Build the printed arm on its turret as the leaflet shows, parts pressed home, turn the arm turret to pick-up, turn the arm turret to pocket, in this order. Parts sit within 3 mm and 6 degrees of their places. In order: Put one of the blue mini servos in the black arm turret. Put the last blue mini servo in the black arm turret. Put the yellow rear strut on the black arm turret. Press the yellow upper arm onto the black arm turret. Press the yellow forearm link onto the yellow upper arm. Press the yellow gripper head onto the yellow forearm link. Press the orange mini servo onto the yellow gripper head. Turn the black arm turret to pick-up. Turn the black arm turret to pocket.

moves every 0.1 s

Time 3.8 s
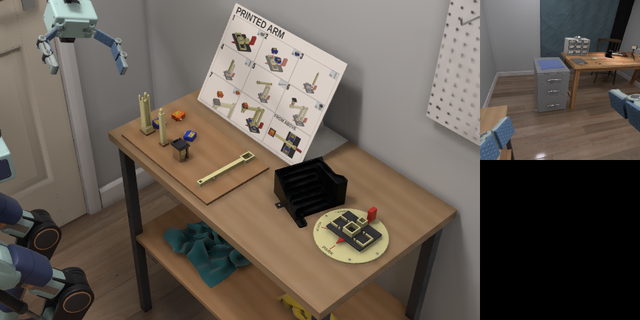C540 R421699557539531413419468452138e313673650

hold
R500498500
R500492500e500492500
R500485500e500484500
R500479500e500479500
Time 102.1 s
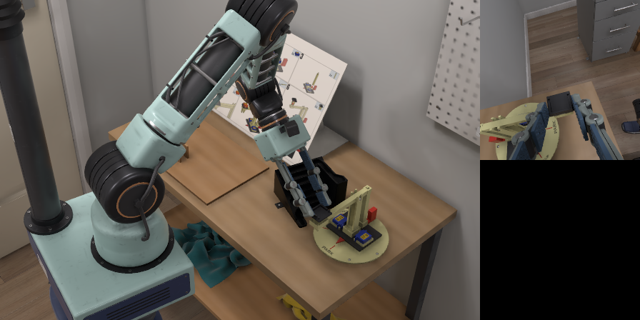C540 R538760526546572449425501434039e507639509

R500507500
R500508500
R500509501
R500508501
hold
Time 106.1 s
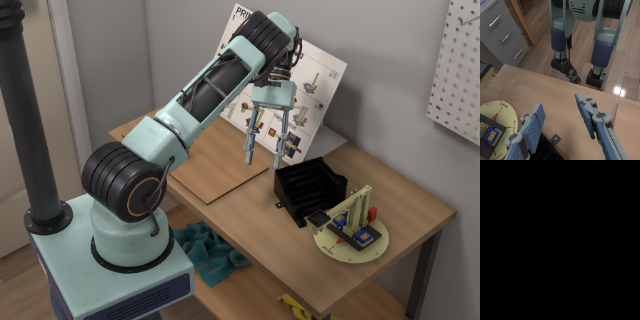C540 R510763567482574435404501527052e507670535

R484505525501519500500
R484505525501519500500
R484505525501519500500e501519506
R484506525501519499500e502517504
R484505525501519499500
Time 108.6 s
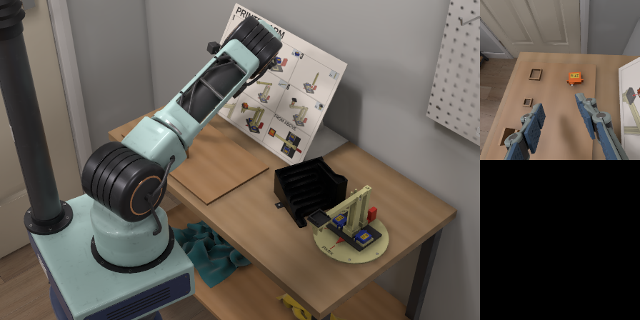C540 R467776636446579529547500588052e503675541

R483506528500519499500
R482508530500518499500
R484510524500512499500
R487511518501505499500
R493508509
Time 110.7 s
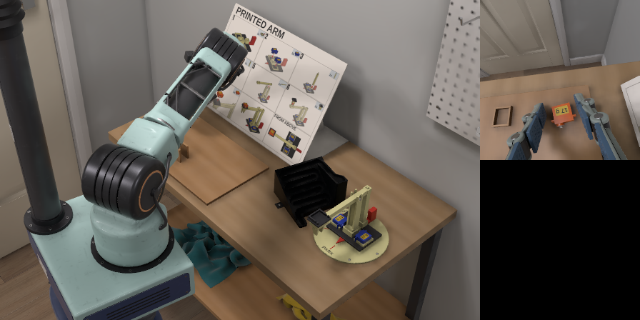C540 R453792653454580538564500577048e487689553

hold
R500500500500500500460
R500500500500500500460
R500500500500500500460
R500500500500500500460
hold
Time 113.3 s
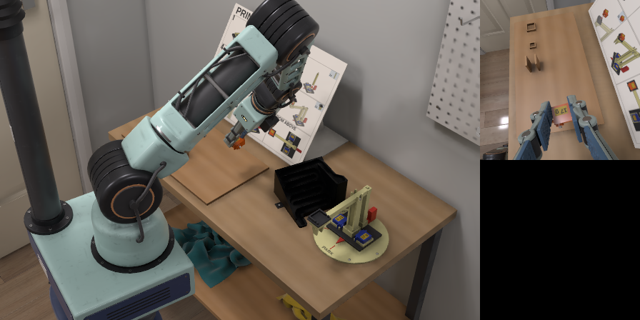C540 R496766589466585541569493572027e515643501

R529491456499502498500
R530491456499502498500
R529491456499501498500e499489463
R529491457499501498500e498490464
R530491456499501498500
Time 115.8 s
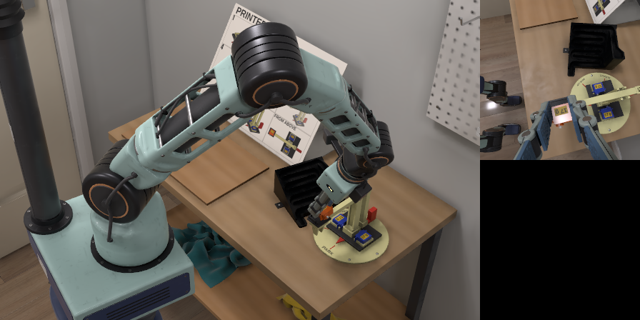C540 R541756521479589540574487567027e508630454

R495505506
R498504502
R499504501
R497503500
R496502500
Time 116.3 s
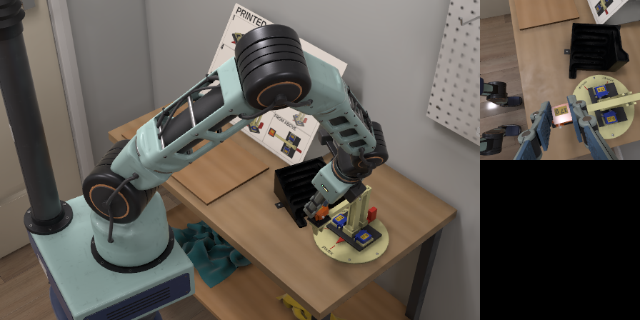C540 R539758522479589540573488567027e509632455

R498502500501500503500
R501503500502500507500
R504505498503500512500
R505507498504500514500
R504507498504500512500
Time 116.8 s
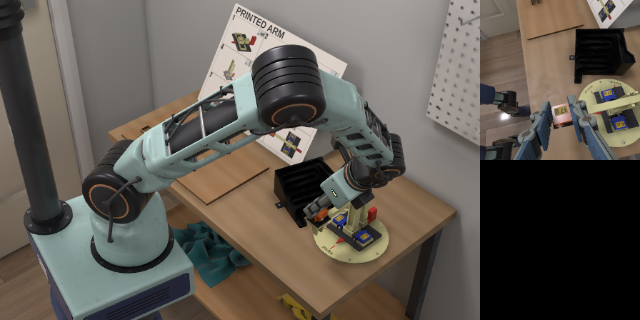C540 R540759522465583543575497566027e517639452

R503506499502500507500
hold
hold
R500505500
R500508500
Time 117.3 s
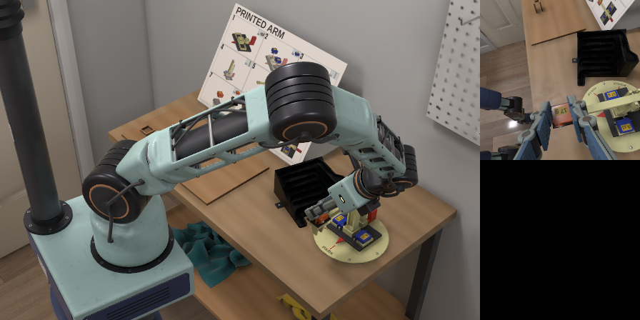C540 R541761522460580545575500567027e520643451

R501510500
R501511500
hold
hold
R501506501
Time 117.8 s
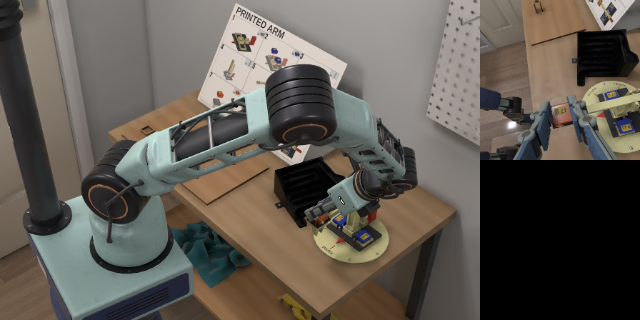C540 R541761521460580545575499567027e520644451

R501502501
R501499501
R500497500
R500497500
hold
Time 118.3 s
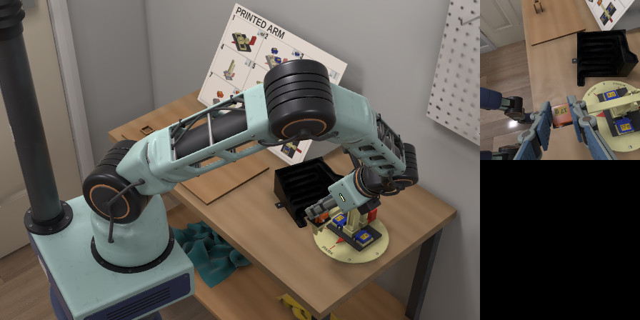C540 R541760522460580545575500566027e519643451

hold
hold
R500496500
R501492499500500499500
R505492493498500494500
R509495487497500488500
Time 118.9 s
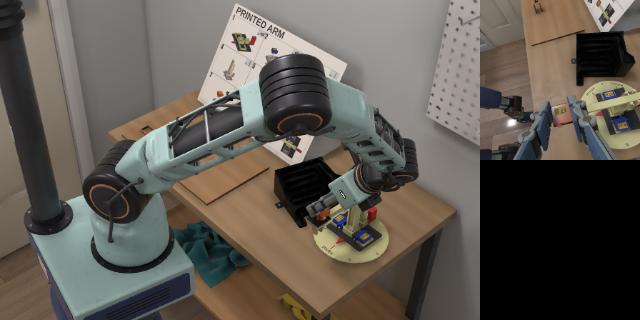C540 R542757520463582544575498566027e517639451

R510496485496500486500
R509496487496500487500
R506497492497500492500
hold
hold
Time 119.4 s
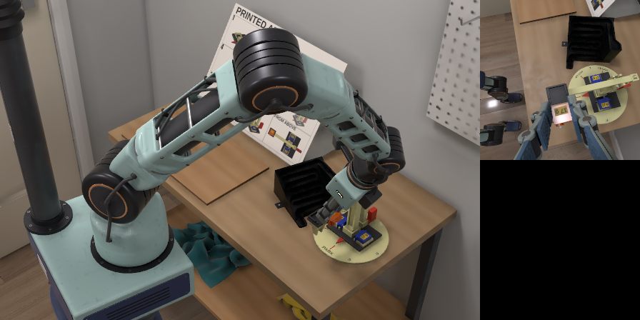C540 R545756515479589539574488567027e509632452

hold
R495500506e500500499
R490501512
R488502514
R489502514
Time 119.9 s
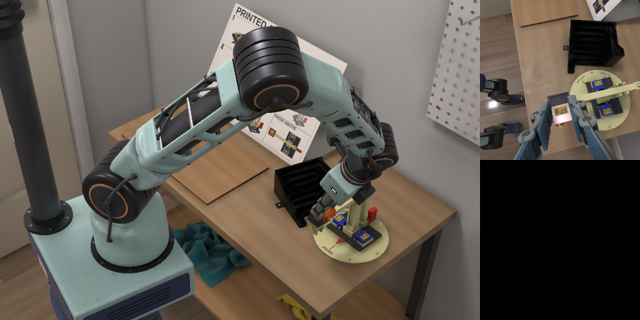C540 R542756519479589539573488567027e509631453

R492503510
R495504506
R497505502
R499504500
R498503500
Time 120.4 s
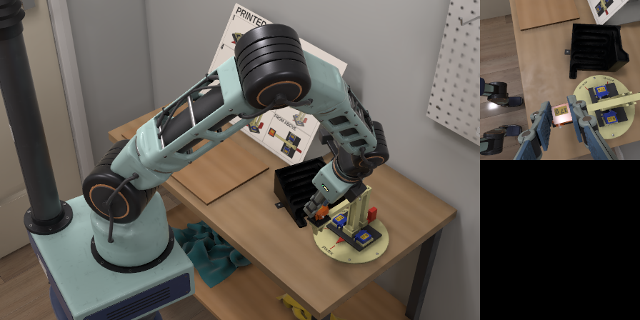C540 R539758522478589540574488567027e510632455

R497502500
R498503500501501503500
R500504500502500507500
R503505499504500512500
R505507498504500514500
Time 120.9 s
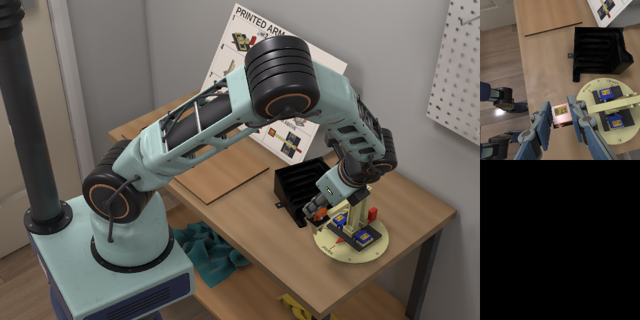C540 R539759522470586542575494566027e514636453

R504507498503500511500
R502505499502500507500
hold
hold
hold
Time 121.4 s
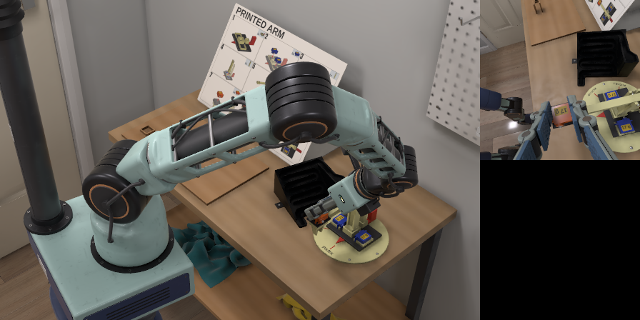C540 R541760522460580545575500566027e520643451

R500507500
R500511500
R501513500
R501514500
R501514500
R501513500
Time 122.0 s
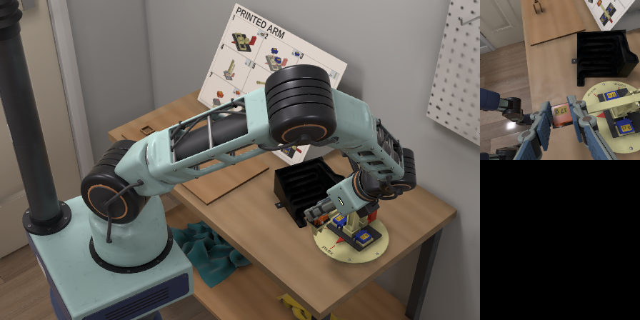C540 R540761522461580546575498566027e520644450

R501507500
R501502500
R501499500
R500497500
R500497500
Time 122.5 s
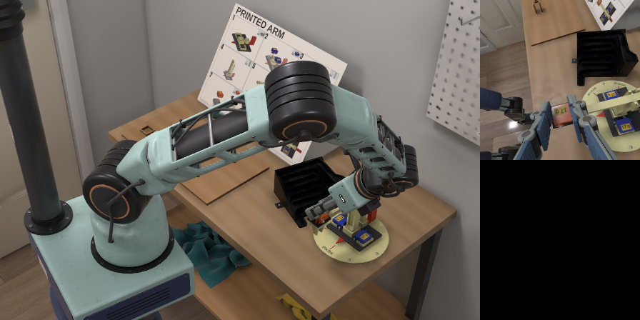C540 R541760522460580545575500566027e519643451

hold
hold
hold
R500496500
R501493499500500499500
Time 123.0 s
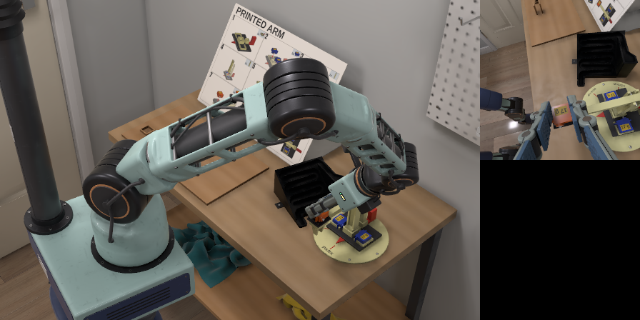C540 R541759522460580545575500566027e519642451

R504492494498500494500e488487497
R509494488496500488500
R511495485496500485500
R510496486496500487500
R506498491498500492500
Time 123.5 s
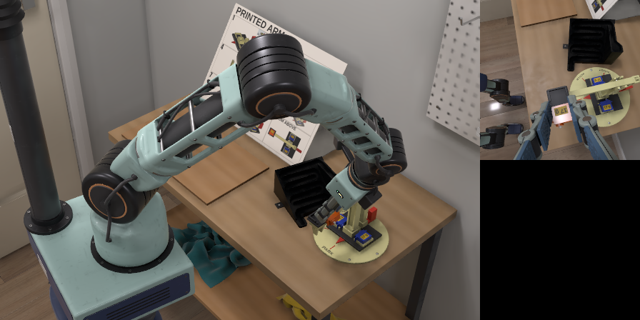C540 R545756515478589540574488566027e510633451

R502500497499500497500
hold
hold
R495500506
R490501512
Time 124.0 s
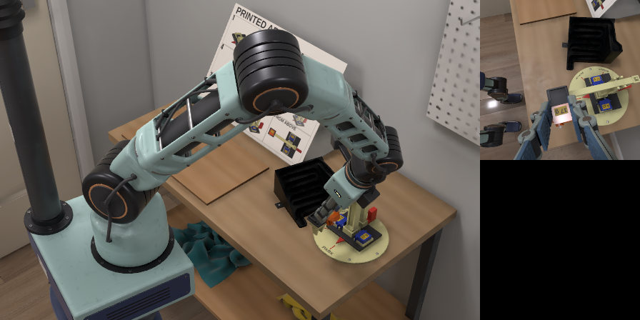C540 R544756517479589540574488566027e509632452

R488502515
R489502514
R493502509
R495503505
R498504502
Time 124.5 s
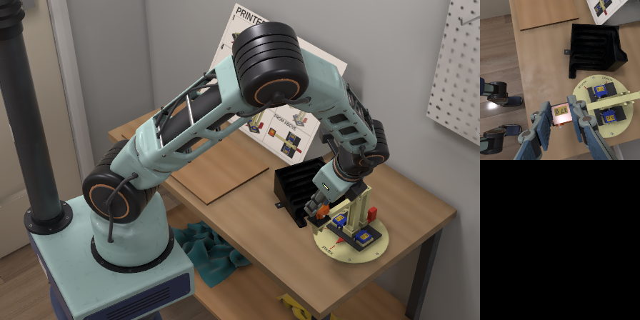C540 R539757522479589540574488567027e509631455

R499505501
R498504501
R496502500
R498502500501500503500
R500503499502500507500
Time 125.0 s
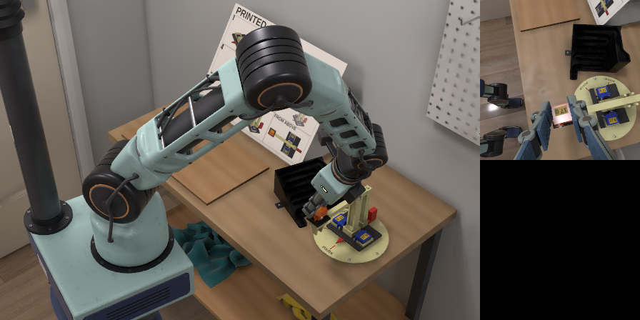C540 R539759522477588541574489566027e510632455

R503505498503500512500
R504506498504500515500
R504505498504500512500
R502502499502500507500
hold
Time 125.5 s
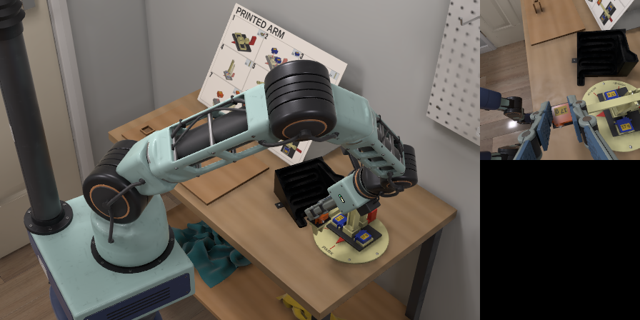C540 R541760522460580545575500566027e519643451

R500501500
R501501500500500500500
hold
R500501500500500500510
R500501500500500500508
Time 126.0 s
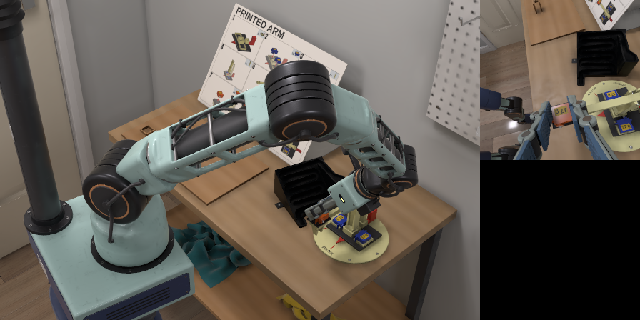C540 R541760521460580545575500566029e519643451

hold
hold
hold
R501499500
R501498500
hold
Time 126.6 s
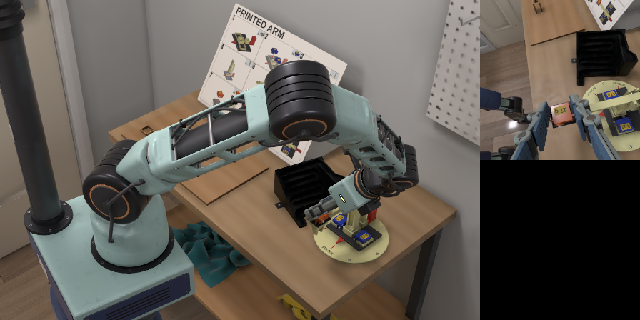C540 R541760521460580545575500566035e519643451

hold
hold
R499499500
R499498500
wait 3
R500500500500500500465
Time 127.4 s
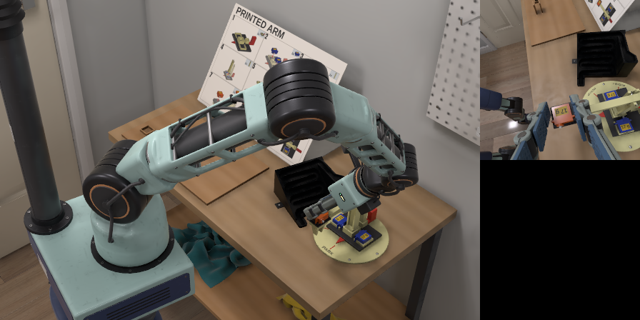C540 R541759522460580545575500566035e519642451

hold
hold
hold
hold
hold
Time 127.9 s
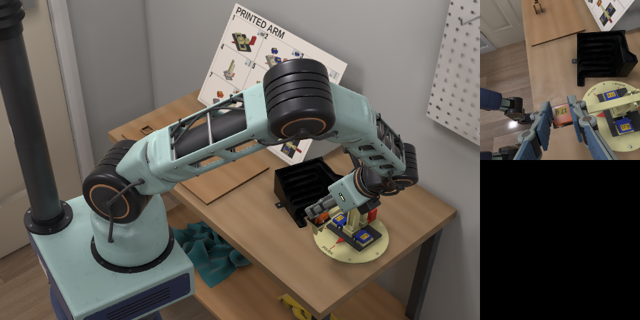C540 R541759522460580545575500566027e519642451

R500503500
R500508500e504506496
R500510499
R500511499
R500511500
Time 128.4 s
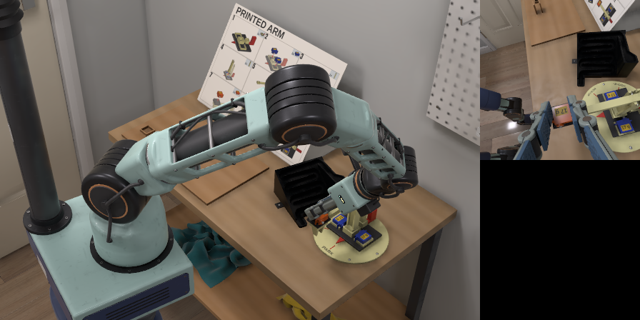C540 R541760521460580546575499566027e520644450

R500511500
R500508500
R500503500
R500500500
R499497500
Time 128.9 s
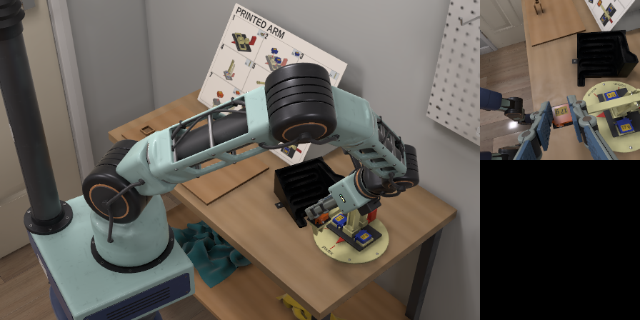C540 R541760521460580545575500566027e519643450

R499496500
hold
hold
R499497499500500500517
hold
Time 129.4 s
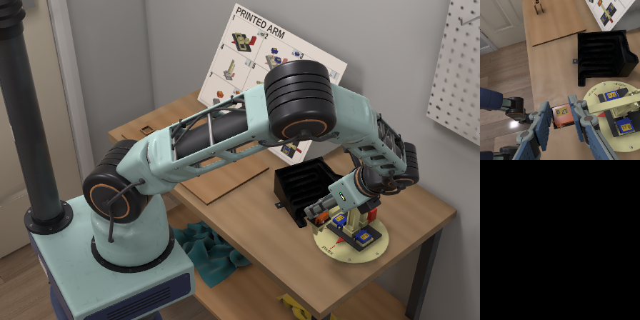C540 R540759521460580544575501566034e519643451

hold
hold
R501499500
R502488499
R503477498
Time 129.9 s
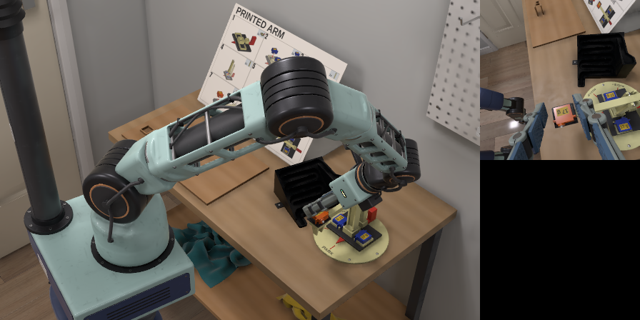C540 R541755521460580545575500566044e518641451

R505472499499494498500
R508475503497488497500
R514485510496485496500
R517495515495484495500
R518502517496483494500
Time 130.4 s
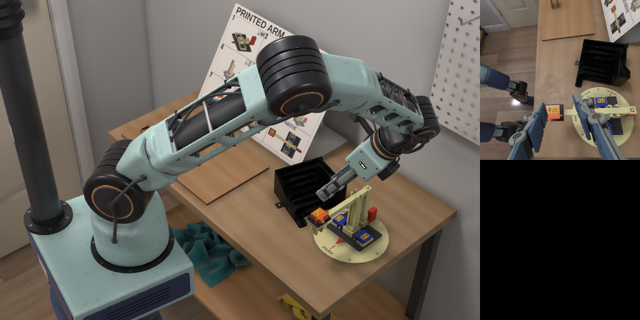C540 R547747525458586530557500582044e517638459

R518504517496483494500e516515524
R518504517497483494500
R518504517497483493500
R518505517497483493500
R518505517498483493500
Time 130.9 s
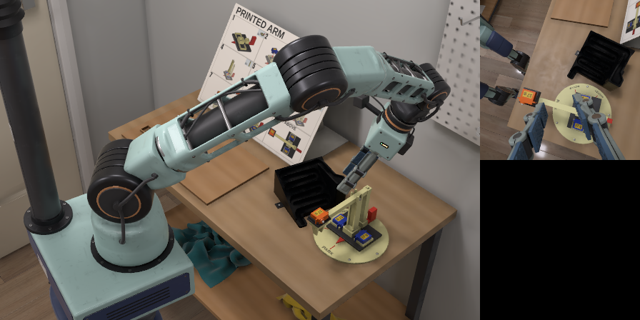C540 R557749535461591511528500596044e524646473

R519505517499483493500
R518506517499483493500
R518507518499483492500
R518507517500483492500
R518508517500483492500
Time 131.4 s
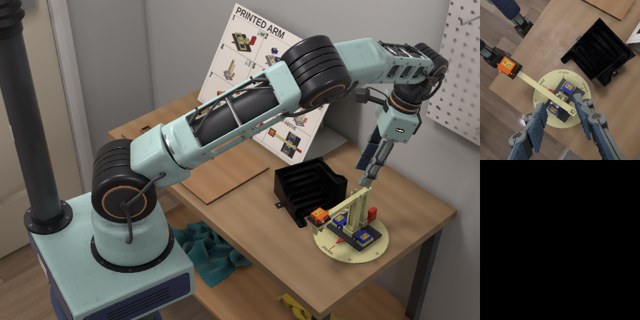C540 R567752544472596499496500600044e528654486

R518509516501483492500
R517510516501483493500
R516512515502483493500e503513512
R515515515502483492500e503512509
R514517514503483492500
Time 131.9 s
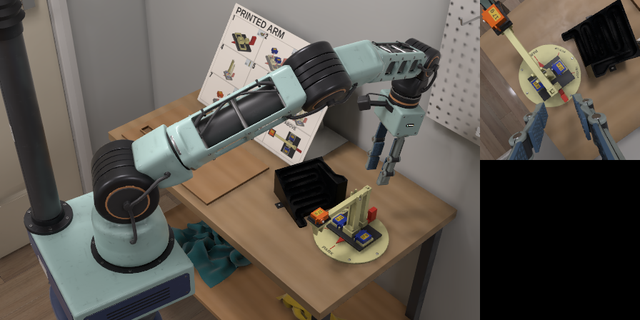C540 R576759552486599495465500594044e529661494

R511519511503483493500
R508523507503483494500
R504525503504483494500
R501527501504484494500
R499533499504488495500
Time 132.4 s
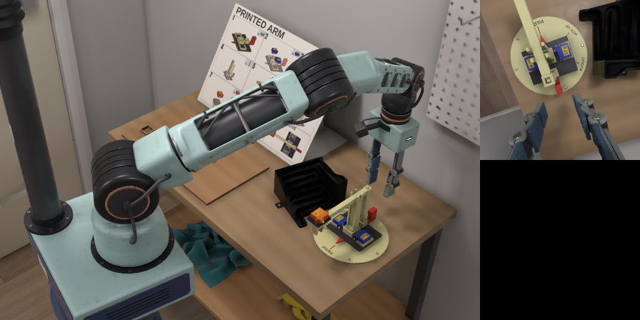C540 R579772555498600498438500578044e531664495

R497539498503492497500
R496539496
R495532496
R495524497
R497516497e503507498
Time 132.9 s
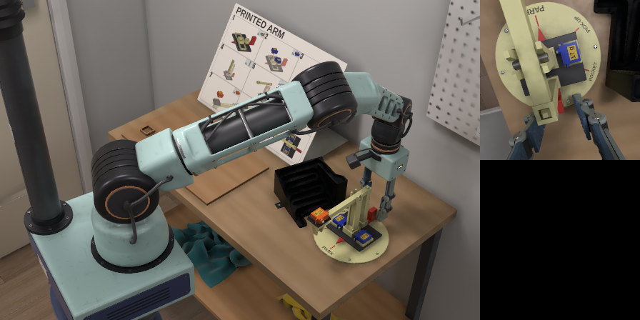C540 R577789553500600500434500575044e533671495

R499508498e502504497
Re500500498
hold
R500499500
R500500500500500500460
R500500500500499500460
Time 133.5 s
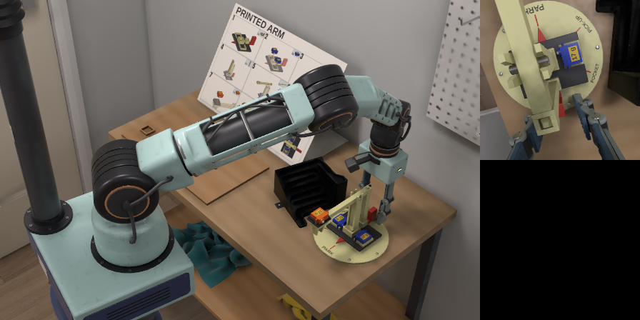C540 R577790553500600500434500575041e534672494

R500500500500499500460
R500500500500500500464
hold
hold
R500500500500501500500
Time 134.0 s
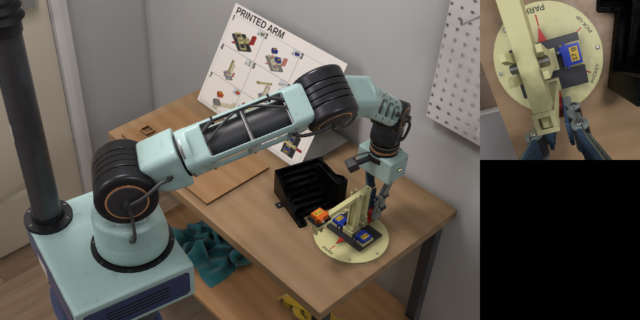C540 R577790553500600500434500575012e534672494

R501500499500504500500
R503500497500508500500
R505500494500513500500
R506500492500516500500
R506500491499517500500
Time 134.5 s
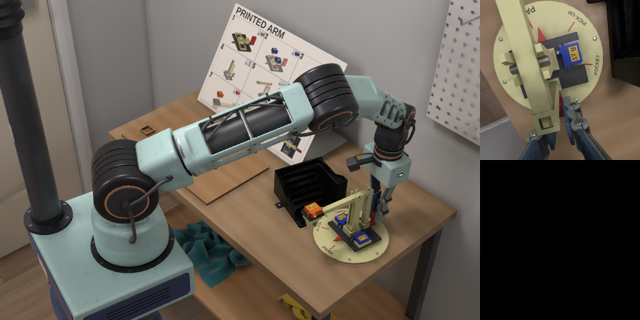C540 R579790550500600500451499587012e534671494

R505500491499517500500
R504500491499517500500
R504500490499517500500
R503500490499517500500e499496496
R503500490499517499500e500497496
